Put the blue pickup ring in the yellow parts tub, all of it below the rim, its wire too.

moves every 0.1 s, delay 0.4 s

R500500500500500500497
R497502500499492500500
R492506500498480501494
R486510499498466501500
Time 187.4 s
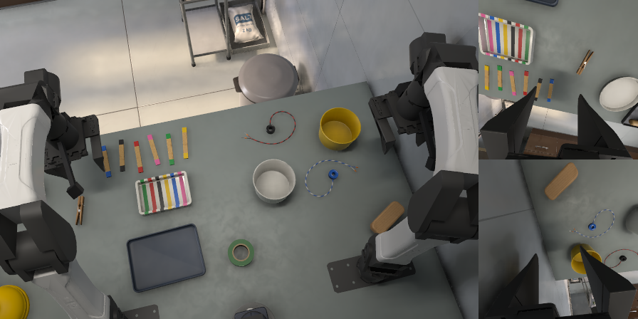C568 R593701340499600499402499478075 L418712329501600499402501478075

R480515498498453501495
R477516498500445501500
R476515499502442502495
R478513499503441501500
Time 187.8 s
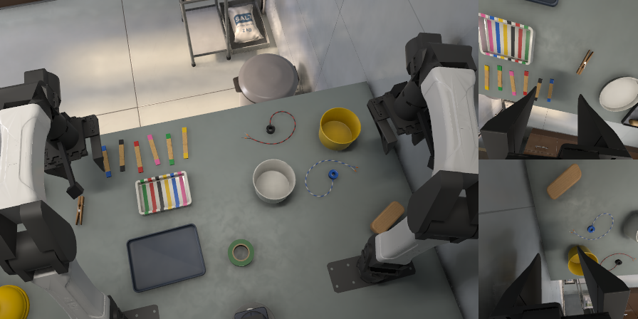C568 R592702340499600498406498466066 L418712329501600499402501478075

R480513499503441501495
R481513499503441501500
R482514500502440500495
R483515500502442500500
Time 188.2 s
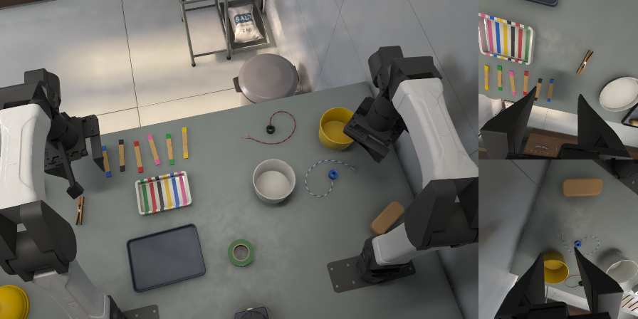C568 R585707340499600496437497422056 L418712329501600499402501478075

R483517500501444500500
R482521500501453500500
R480526499501465499500
R480532499501475499500
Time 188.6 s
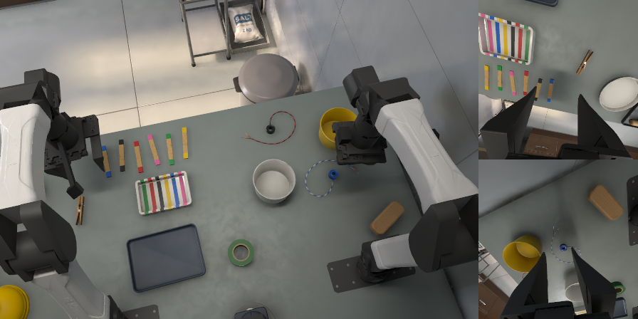C568 R578712340499600499511499401046 L418712329501600499402501478075

R482536498501481500500
R486535499501484500500
R490533499500487499500
R493525499500490499500
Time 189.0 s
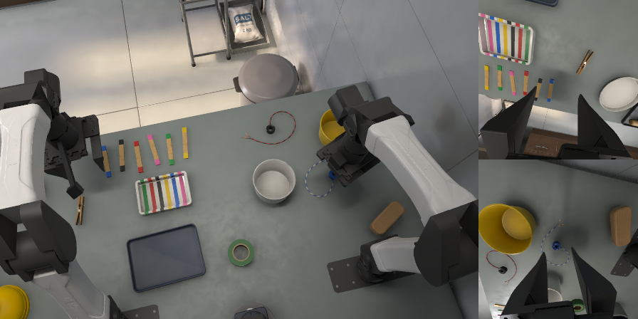C568 R571720340500600499559499419046 L418712329501600499402501478075

hold
hold
hold
R500505498
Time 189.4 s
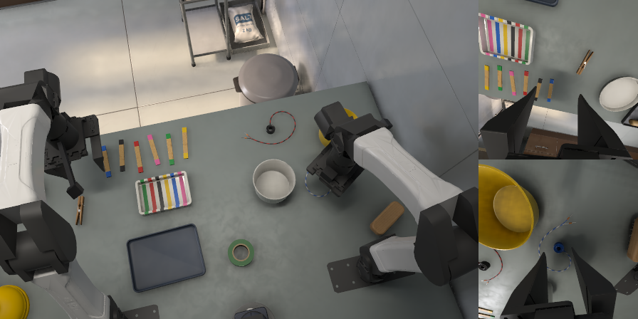C568 R567730340499600500572501430046 L418712329501600499402501478075

R498510496
R497516494
R496520494
R497520495
R498519497
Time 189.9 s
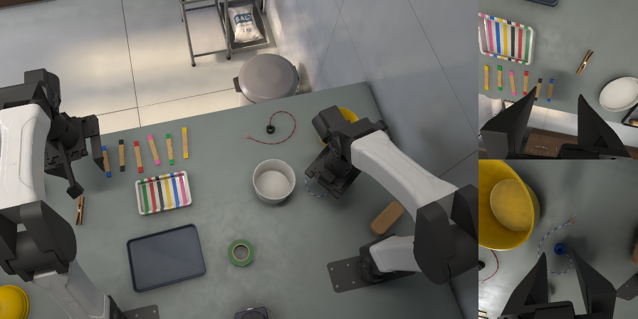C568 R566732340499600501574501432046 L418712329501600499402501478075

R500517498
R501512498
hold
hold
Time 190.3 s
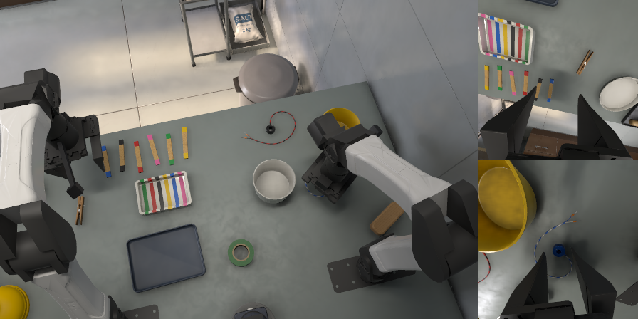C568 R565737339499600500574501433046 L418712329501600499402501478075

R501504498499500499482
hold
hold
hold
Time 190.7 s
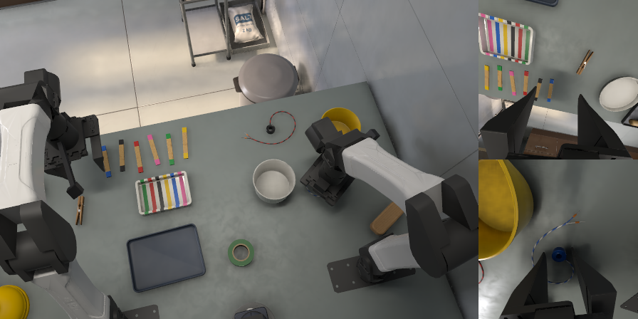C568 R564741338499600501574501433046 L418712329501600499402501478075

R499503500500500500489
hold
hold
hold
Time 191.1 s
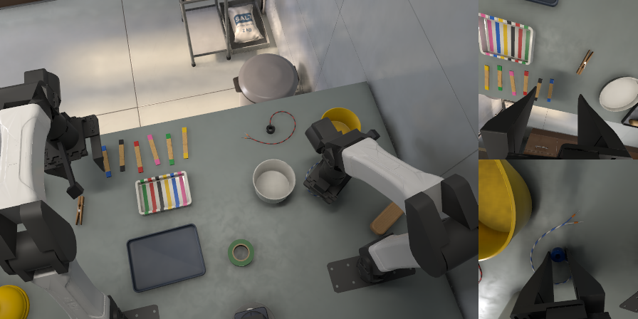C568 R565741338500600500574500433028 L418712329501600499402501478075

hold
R500503498499500499490
hold
hold
R500499499
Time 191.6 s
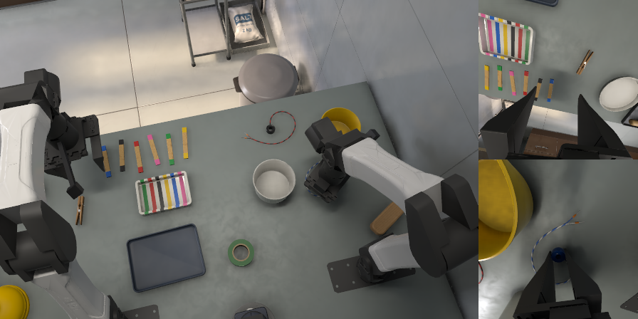C568 R564741338499600500574501433023 L418712329501600499402501478075

R500494499499501500500
R500485499499505500500
R498474500500512500500
R498462502502526500500
R497453502503539501500
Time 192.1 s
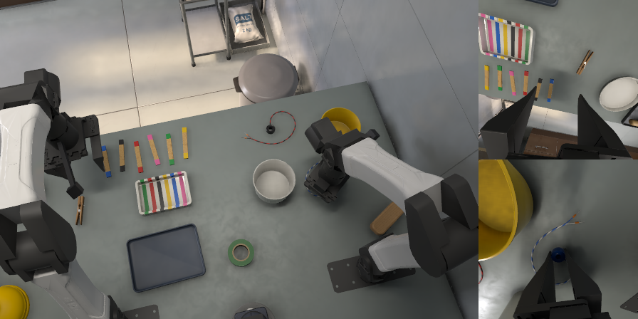C568 R564741338500600500574501433023 L418712329501600499402501478075

R499447502504550502500
R501444501505556502500
R500443500506559504500
R500443500507560505500
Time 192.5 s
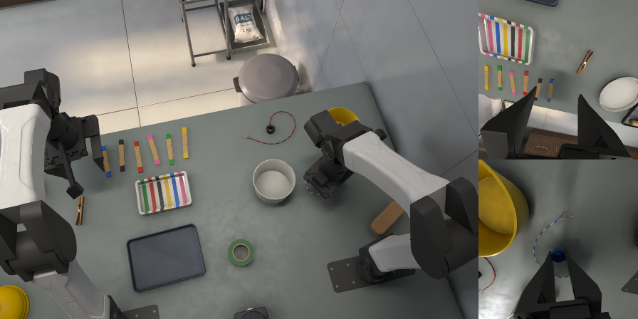C568 R565735337501600498565498424023 L418712329501600499402501478075

R501443500508560507500
R501442500509560510500
R500442502511560513500
R500441506512560515500
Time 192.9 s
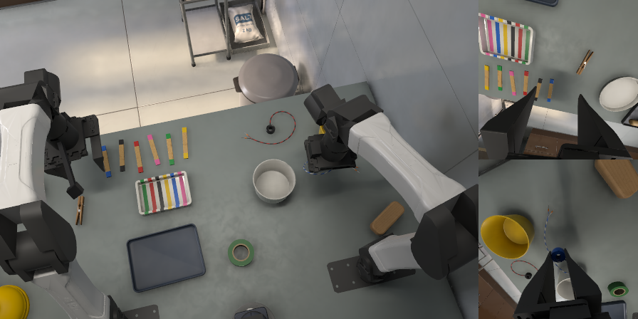C568 R564715338498600504499504400023 L418712329501600499402501478075

R501441510514559519500
R502441514515558522500
R502442518515557526500
R500442522514556528500
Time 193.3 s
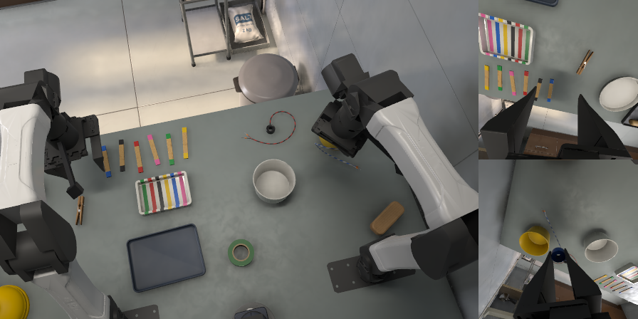C568 R564697338494598517434509426022 L418712329501600499402501478075

R500445526512554531500
R500449529509552532500
R500458533505551534500
R499466535501550534500
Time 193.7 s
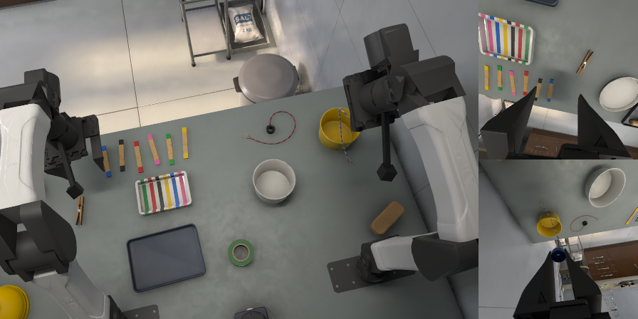C568 R564678344488591540401494486022 L418712329501600499402501478075

R499475534497550535500
R499481533495549535500
R501488529493549535500
R501493525491548533500
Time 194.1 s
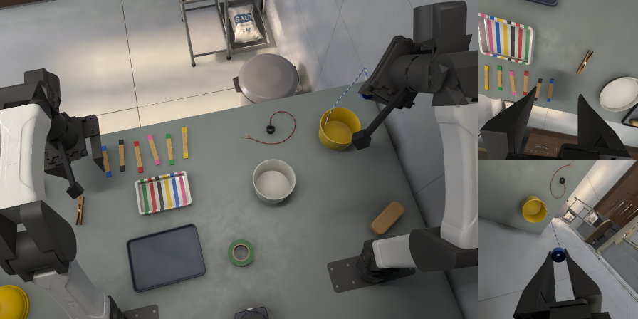C568 R564662354487581557420458542022 L418712329501600499402501478075

R501494521492544531500
R502496517492539527500
R502499511494528519500
R502502507495518512500
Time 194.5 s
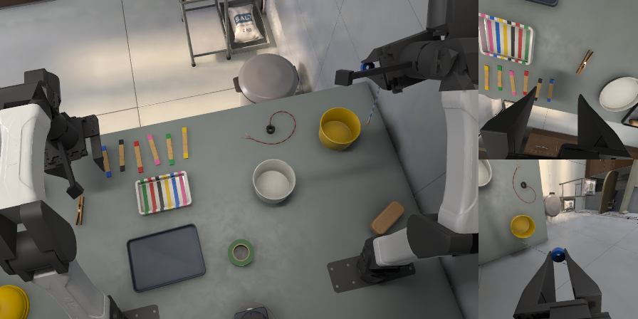C568 R564657364489580559478441577022 L418712329501600499402501478075

hold
R502505502498504502500
R501505501
hold
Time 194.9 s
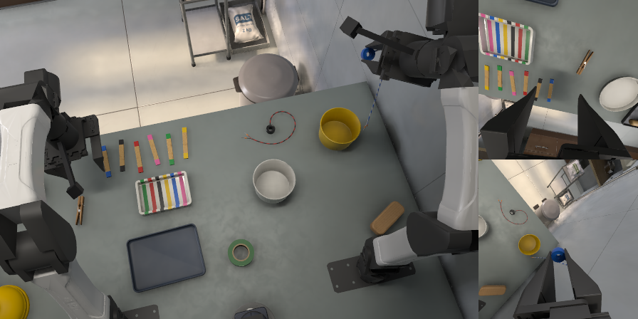C568 R564655369489581558528447580022 L418712329501600499402501478075

hold
hold
hold
hold
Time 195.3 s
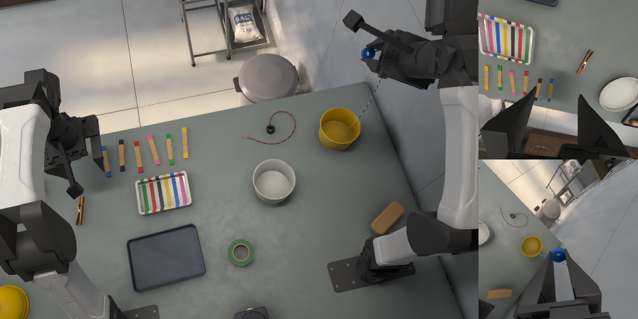C568 R564655369489581557533449579022 L418712329501600499402501478075

hold
hold
hold
hold
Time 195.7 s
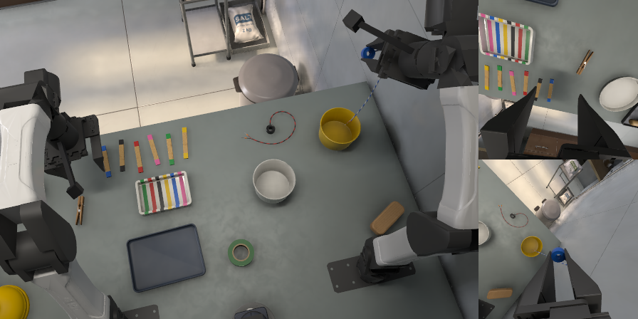C568 R564655369489582557533449579022 L418712329501600499402501478075

hold
hold
hold
hold
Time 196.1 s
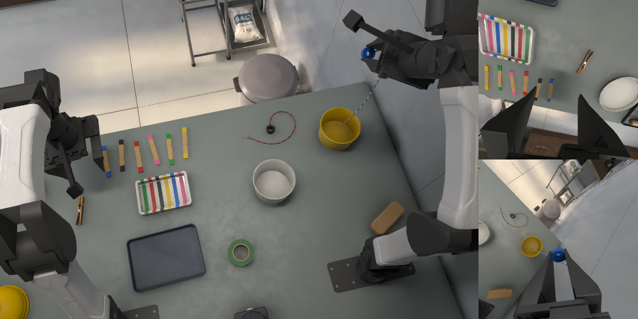C568 R564655369489582557533449579022 L418712329501600499402501478075

hold
R497502504499501500500
R492503506498501501500
R488504508498501502500
R485503507498500502500
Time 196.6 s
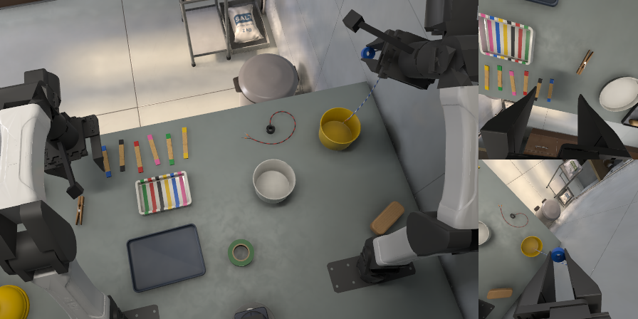C568 R564655369489582557533449579022 L418712329501600499402501478075

R483505504498499501500
R482509500497497499500
R481517497495496496500
R481527494492495494500
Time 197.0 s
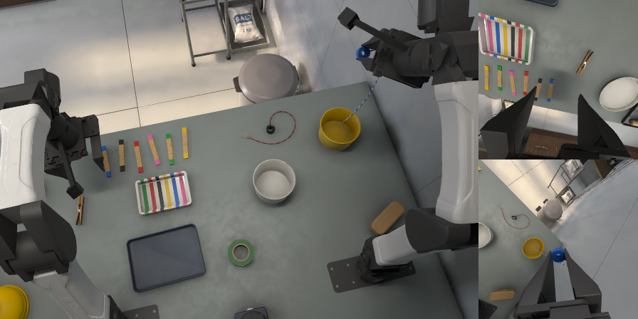C568 R562657371488583555534452581022 L418712329501600499402501478075

R483537492489495492500
R487540491488495492500
R493538488488497494500
R499535484488499496500
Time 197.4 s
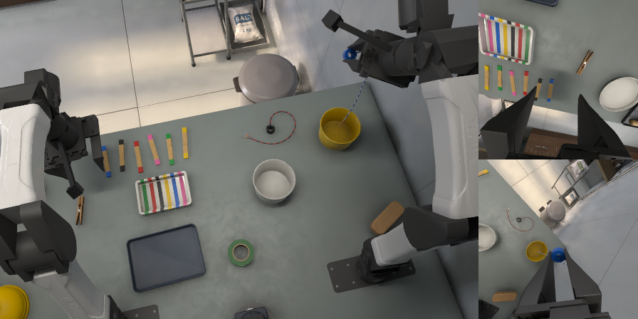C568 R556660370488585552530453583022 L418712329501600499402501478075

R505532477489499497500
R509529470490496498500
R511526466492490497500
R512525470493483497500
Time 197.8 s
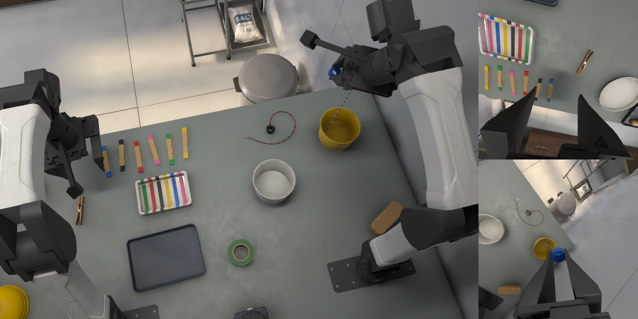C568 R552671367491591541523462590022 L418712329501600499402501478075

R512527479494477496500
R511530489495472496500
R510533495498466497500
R510537499501461498500
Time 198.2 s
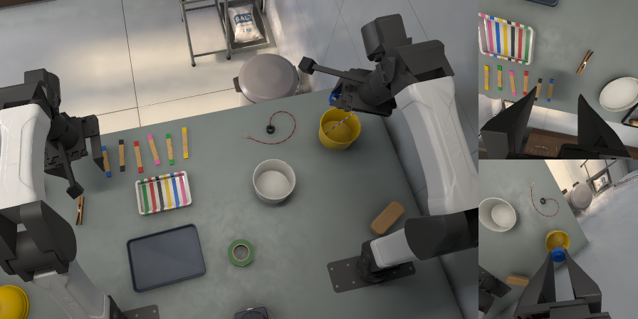C568 R554682358493596529515473595022 L418712329501600499402501478075

R511540501504457497500
R512541501507454497500
R512537500506452496500
R513534499502452494500
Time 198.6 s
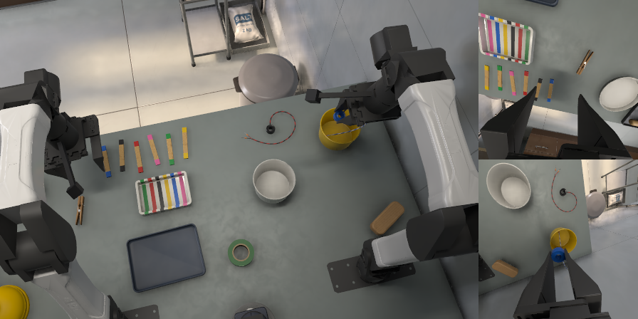C568 R558691354489597521481477595022 L418712329501600499402501478075

R513530498498451493500
R514529497494449493500
R515523498492449495500
R515518498491449496500
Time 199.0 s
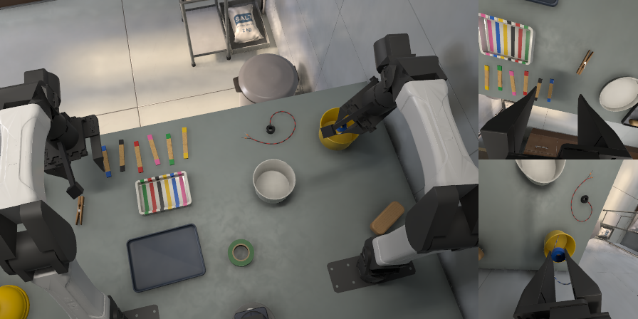C568 R561703354483596521438473574022 L418712329501600499402501478075

R514513499492449498500
R512511501493450498500
R511508504494450494500
R510506507495451489500
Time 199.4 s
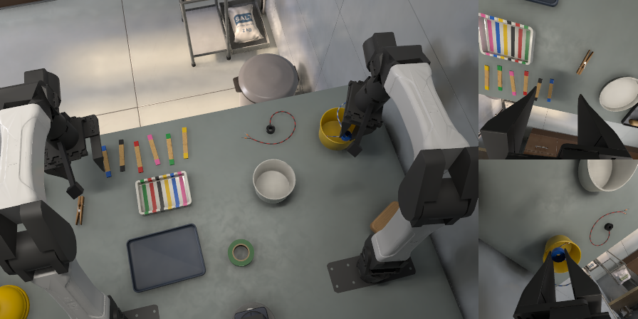C568 R566713352484599505405483527022 L418712329501600499402501478075

R509504510497452485500
R508503513497453485500
R507503514496455488500
R505504514495458494500
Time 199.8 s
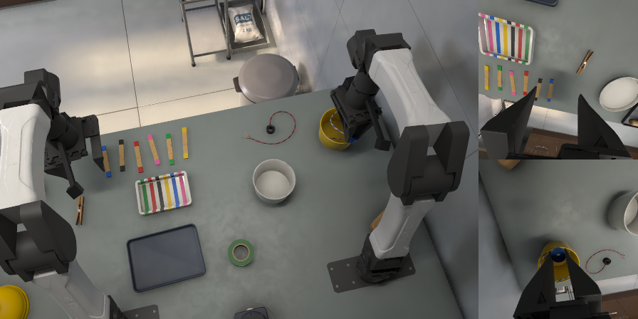C568 R571717352490599488405487471022 L418712329501600499402501478075

R503505515495462502500
R501507517496464509500
R498510519500466514500
R497512519505470519500
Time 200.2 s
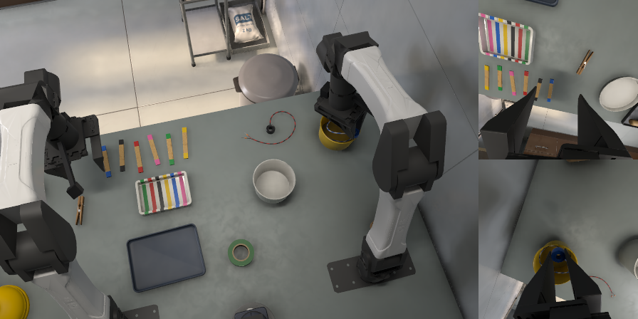C568 R574718356515598485439498421022 L418712329501600499402501478075

R498510516508476520500
R499505513510482518500
R498501509508489512500
R499499504
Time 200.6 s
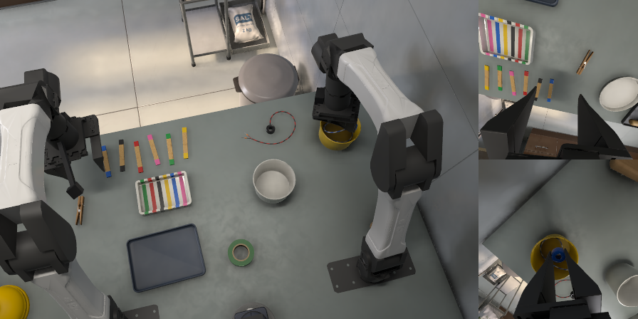C568 R575720361513598488472492404022 L418712329501600499402501478075

R500499501502498503500
hold
hold
hold
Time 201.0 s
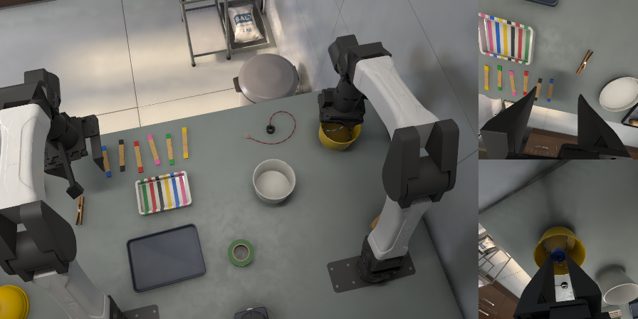C568 R574723366494600497497497400022 L418712329501600499402501478075

R501502500502500502500
R500508499502500503500
R501515499502500504500
R501521500502500504500
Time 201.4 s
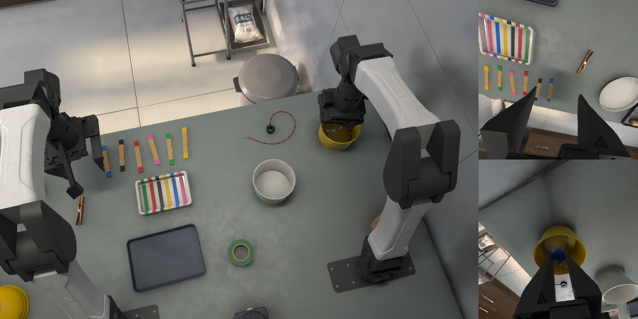C568 R574724366492600498498498400022 L418712329501600499402501478075

R502523501
R501522501
R500521501
R500520500
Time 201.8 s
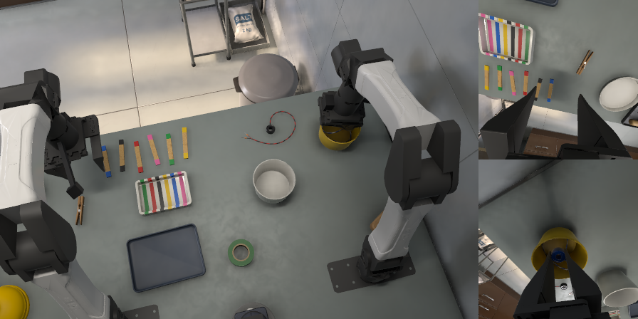C568 R574728366490599499498499400022 L418712329501600499402501478075

R500519500
R500518499
R500516499
R500513498
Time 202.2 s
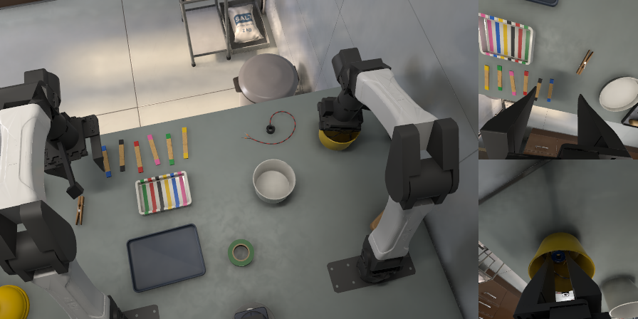C568 R574733367488599501498501400022 L418712329501600499402501478075

R500510498
hold
hold
R500505499499500501500
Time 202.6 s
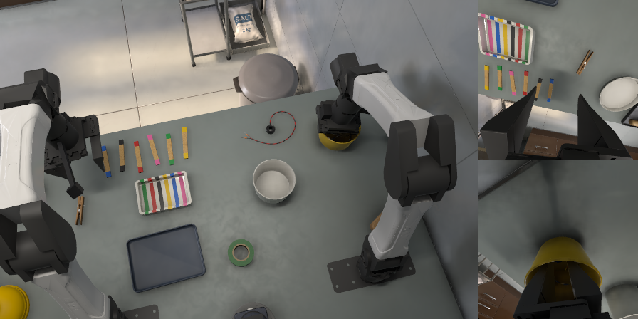C568 R574738367488599501498501400022 L418712329501600499402501478075

R500505499499500501510
R500505498499500501506
hold
hold
R501503499
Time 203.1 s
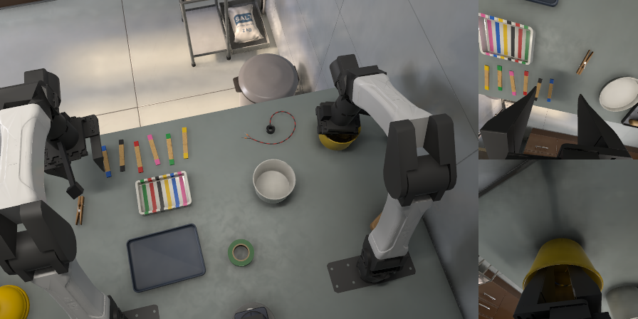C568 R574739367488599501498501400022 L418712329501600499402501478075

R501496499499500499500
R500486498499500497500
R500470499499500494500
R499455502500500491514
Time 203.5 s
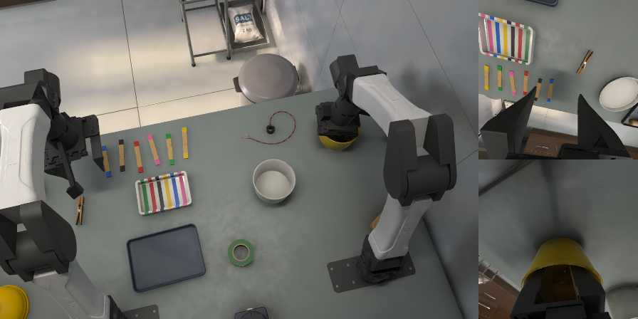C568 R574739367488599501498501400028 L418712329501600499402501478075

R495444500502499492500
R490441496502500494524
R487441491502500496500
R484444489502500498511
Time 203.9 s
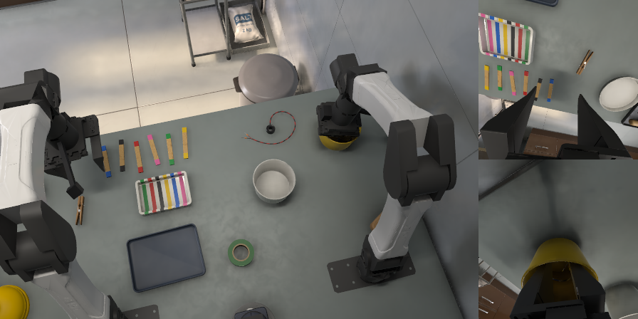C568 R574737365491600499498498400028 L418712329501600499402501478075

R486453489
R489464491
R494477494
R497486497
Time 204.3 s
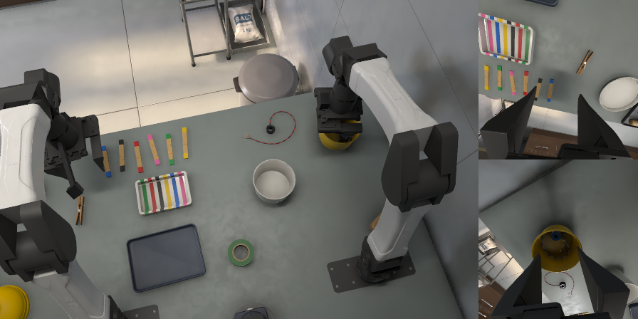C568 R572722365498600498498498400065 L418712329501600499402501478075

R499491500503500499500
hold
hold
hold
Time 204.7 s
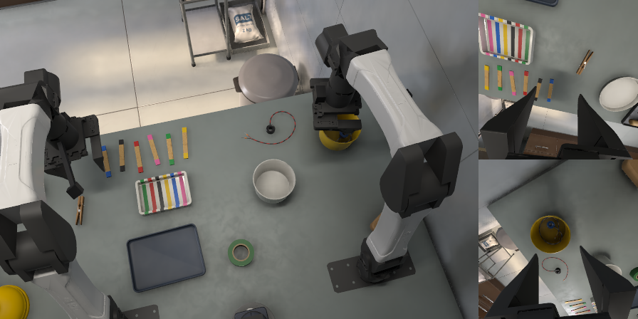C568 R567708361499600498499498400075 L418712329501600499402501478075

hold
hold
hold
hold
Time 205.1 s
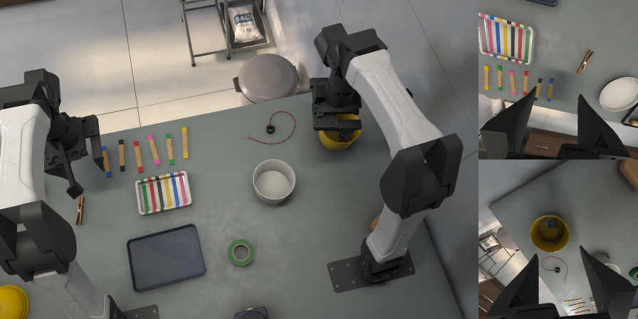C568 R567707361500600499499499400075 L418712329501600499402501478075

hold
hold
hold
hold
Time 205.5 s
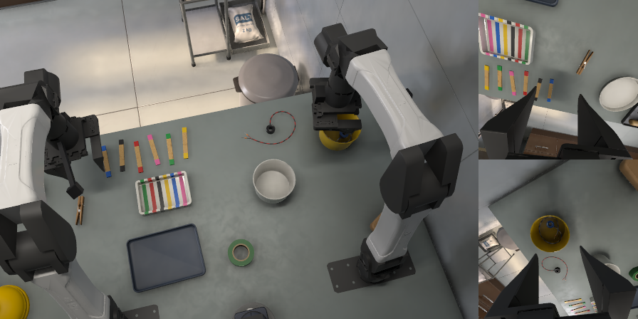C568 R567707361500600499499499400075 L418712329501600499402501478075

hold
hold
